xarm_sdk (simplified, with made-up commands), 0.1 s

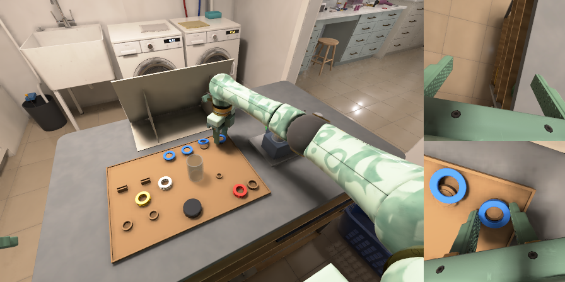R 628 -290 33, 0 0 -100, 48 -88 0, 41. L 476 363 80, 42 0 -91, 0 -100 0, 110. Base. Head -25 44. Camera 161 -35 526, 65 -30 -70, -42 -91 0
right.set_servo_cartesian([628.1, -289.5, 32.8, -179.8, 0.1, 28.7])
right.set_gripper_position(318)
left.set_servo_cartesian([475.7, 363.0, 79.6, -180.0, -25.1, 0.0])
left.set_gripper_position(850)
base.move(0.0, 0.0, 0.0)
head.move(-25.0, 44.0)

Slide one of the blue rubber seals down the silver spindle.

right.set_servo_cartesian([627.3, -292.2, 61.2, -179.8, 0.1, 27.7])
right.set_gripper_position(261)
left.set_servo_cartesian([475.5, 363.0, 79.8, -180.0, -25.1, 0.0])
base.move(0.0, 0.1, 0.0)
